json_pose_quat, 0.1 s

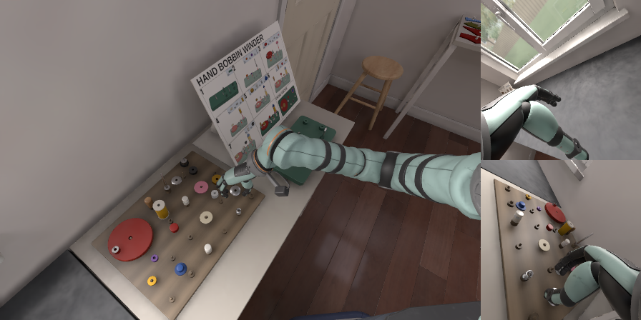R 375 -449 57, 0 0 -100, 100 -10 0, 34, tips 13 16 104, 20 63 105, 6 63 105. L 538 159 318, 0 0 -100, -100 0 0, 81, tips 13 10 103, 18 -89 104, 3 -90 105. Base. Camera 402 -136 612, -7 -60 -79, -100 8 3
{"right": {"position": [0.375, -0.449, 0.057], "rotation": [0.003, 0.740, 0.672, 0.000], "gripper": 0.034, "thumb": [0.013, 0.016, 0.104], "index": [0.020, 0.063, 0.105], "middle": [0.006, 0.063, 0.105]}, "left": {"position": [0.538, 0.159, 0.318], "rotation": [0.000, 0.707, -0.707, -0.002], "gripper": 0.081, "thumb": [0.013, 0.010, 0.103], "index": [0.018, -0.089, 0.104], "middle": [0.003, -0.090, 0.105]}, "base": [0.000, 0.000, 0.000]}

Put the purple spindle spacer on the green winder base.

{"right": {"position": [0.417, -0.421, 0.058], "rotation": [0.003, 0.697, 0.717, 0.003], "gripper": 0.035, "middle": [0.005, 0.063, 0.105]}}
